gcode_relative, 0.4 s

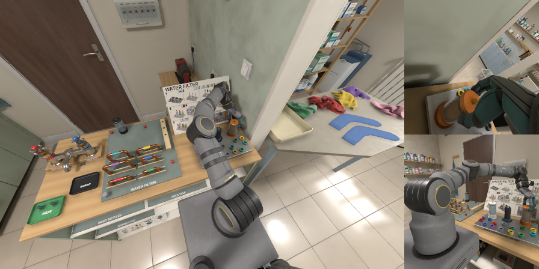R 473 -224 972, 1 -1 -100, -84 -55 0, 42, tips 11 12 104, 18 67 106, 3 67 105. Base. Head -19 51. Camera 12 134 1544, 60 -20 -78, -32 -95 0

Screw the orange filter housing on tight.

G91 G1 X0.0 Y-1.3 Z-0.3 A-0.2 B0.4 C-20.7 S27.6
